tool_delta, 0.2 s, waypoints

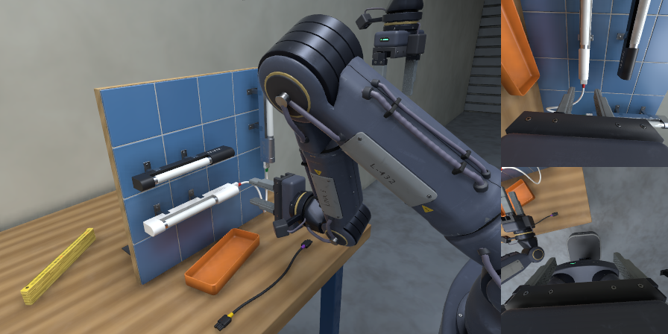R 294 114 681, 0 100 0, 77 0 64, 110. L -3 314 656, -71 4 70, 1 -100 7, 36. Camera 469, -2 36 93, 100 5 0

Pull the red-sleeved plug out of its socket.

R500500500 L497494504495504495500
